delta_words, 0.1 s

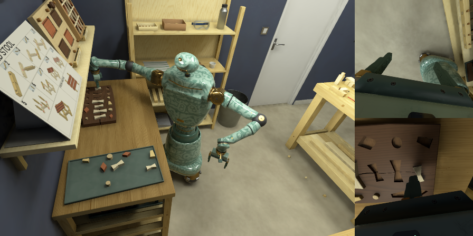R -588 937 1466, 0 100 0, -45 0 89, 0. L 375 1167 911, 0 100 0, -91 0 42, 110. Base. Camera 1869, 5 64 76, 100 -8 0

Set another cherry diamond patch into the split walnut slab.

R right 21 up 5 near 40 ccw 2 open 40 L down 1 B500500500
